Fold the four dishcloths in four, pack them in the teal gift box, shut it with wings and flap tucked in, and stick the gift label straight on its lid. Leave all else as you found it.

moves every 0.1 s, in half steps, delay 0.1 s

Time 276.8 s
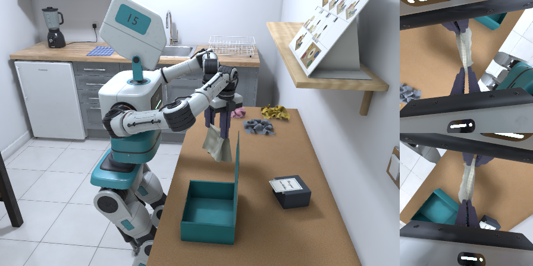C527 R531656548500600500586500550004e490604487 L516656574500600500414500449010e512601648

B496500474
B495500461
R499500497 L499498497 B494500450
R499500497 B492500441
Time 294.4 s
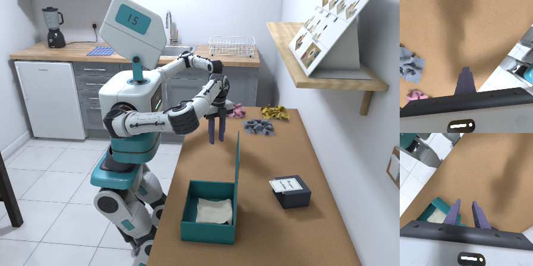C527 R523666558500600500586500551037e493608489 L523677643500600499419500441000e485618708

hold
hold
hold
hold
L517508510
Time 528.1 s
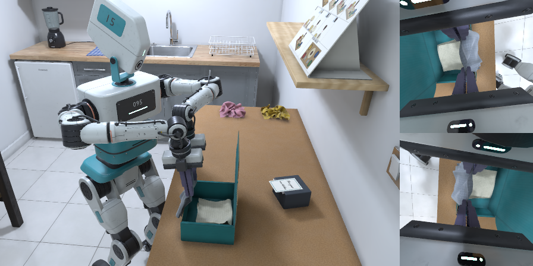C527 R499677481515599504599485492004e414611469 L501679506515599493402515508005e518614581

R540530496498502487500 L540530496500502488500
R538534495498500487500 L540532496498502487500
R538534495498500487500 L537534497497500489500
R535536496497500489500 L533536497499498490500
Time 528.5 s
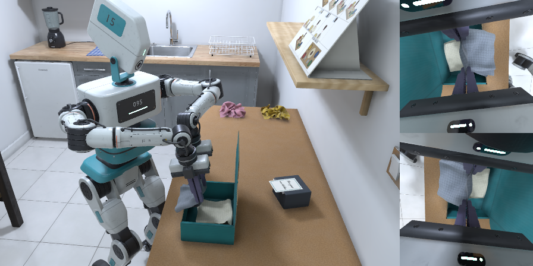C527 R507684481523597503597477491004e417614470 L510686505523597493403523509005e519617581

R533536497499498490500 L532536498500498488500e499510497
R530538497500498488500 L528536496498498487500e497508493
R528538496498498487500 L525538497499498490500e497512493
R525536497499498490500 L523536497498498492500
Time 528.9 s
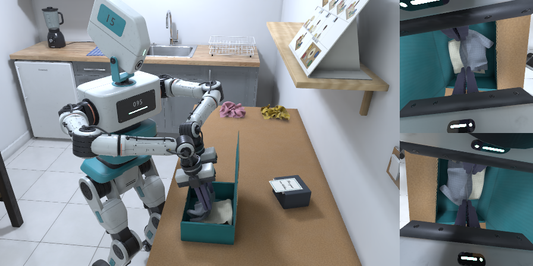C527 R515692480531595503595469492004e419620470 L517694505531595492405531507005e519619581

R523534497500498493500 L522532499500498493500
R520532498499498494500 L517530499500498496500
R518528497 L517528499500498496500
R517526499499498497500e516512508 L516524500
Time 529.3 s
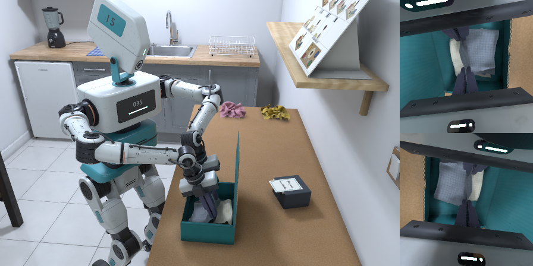C527 R520700480536593503593464494004e421625471 L521701504535593493407535506005e518623580

R515524498e512508507 L514522499499498497500
R513520498 L510518499
R507514500 L507512500
R504506498 L504506500
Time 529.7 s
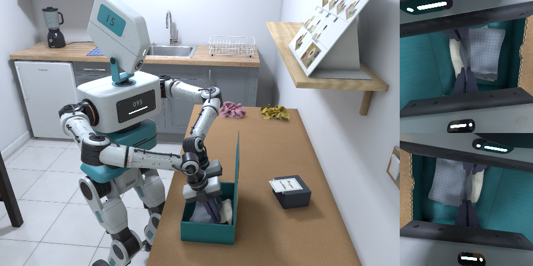C527 R523705479537593503593463495004e424628472 L524706504537593493407537504005e518626579

hold
R500500500500498500500
hold
hold
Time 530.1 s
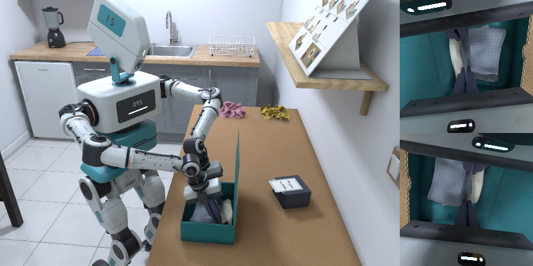C527 R524706479537593503593463496004e425628473 L525707504537593493407537504005e518626579

R503502499 L503502499
R506502499 L503504499
R507504500 L504506500
R508504498500500500516 L507506500500500500515
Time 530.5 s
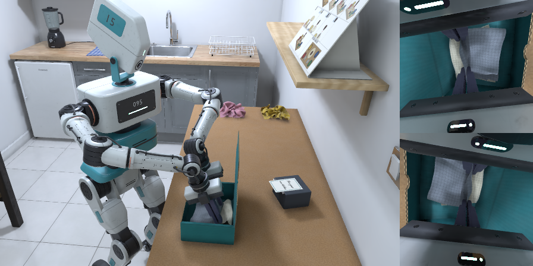C527 R524706479537593504593463496004e425629473 L525707504537593493407537504005e518627579

R513504498 L510504499
R515502498499502497500 L510504499
R511502497499506494500 L509506501500504496500
R507502500500508493500 L507504500498508492500
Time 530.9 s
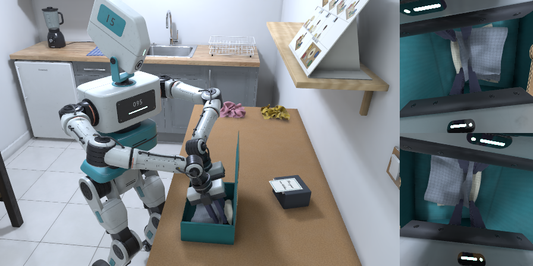C527 R527707479538592503592462495020e427630474 L527708504537593493407538505020e518627579

R509500501500506493500 L508498498498508492500
R513498498500502493500 L515498498500502493500
R513500498499500494500 L515502498500500496500
R511500497 L513500498499500497500
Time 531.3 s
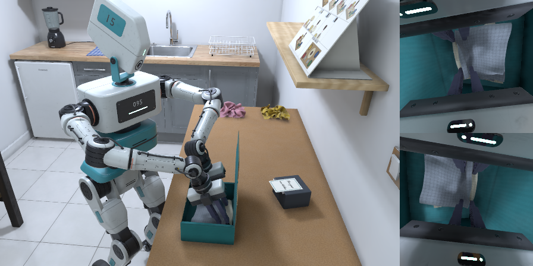C527 R529707479543590502590457492020e427630474 L529708504542590491410543508020e519627580

R504492500 L506492499
R497482501 L497482501
R490470501 L487470502501500503500
R483462501501500503500 L483460504
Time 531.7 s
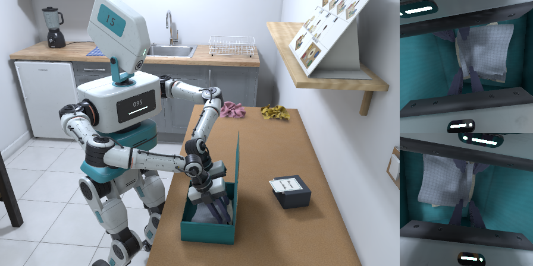C527 R529704479544590501590457492020e427630474 L530706504543590491410543508020e519626580

R480458502501500506500 L482456503501500503500e500470504
R479456504501500506503 L481456505501500506500e500468507
R475456503500500507500 L477454507500500507500
R470454503501500510507 L473452509501500510500
